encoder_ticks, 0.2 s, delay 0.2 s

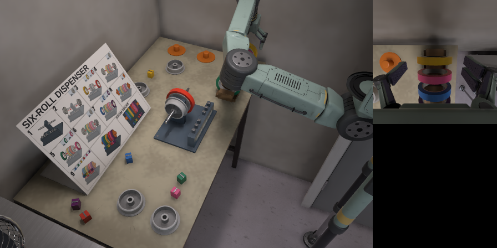R joints -28 101 82 92 77 80 6, 755 -246 121, 10 -29 -95, -95 -31 0, 117. Torso joints 609. Base. Camera 180 765 864, 45 -49 -74, -74 -67 -1
1728,3197,2980,3099,2922,2954,2119,117,609,0,0,2048

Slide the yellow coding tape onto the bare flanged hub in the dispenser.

1720,3161,3019,3124,2960,2915,2113,117,609,0,0,2048
